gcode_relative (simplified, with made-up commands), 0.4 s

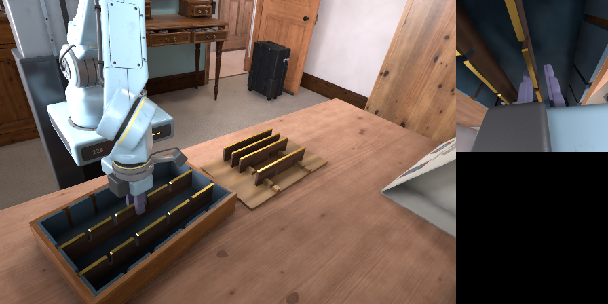R 542 -83 43, 0 0 -100, -98 -18 0, 18. Camera 938 -234 460, -60 57 -56, 64 77 9

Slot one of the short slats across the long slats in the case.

G91 G1 X3.4 Y0.6 Z10.3
